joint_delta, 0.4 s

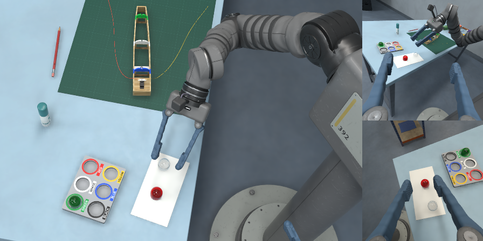R joints 2 44 5 141 88 -96 -149, 454 -233 983, 60 45 -66, 60 -80 0, 48. L joints 20 37 -10 127 -100 85 -58, 406 71 1088, 4 -97 -26, -100 -6 7, 124. Camera 807 185 2235, -31 -35 -89, -86 50 10

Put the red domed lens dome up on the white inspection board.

done
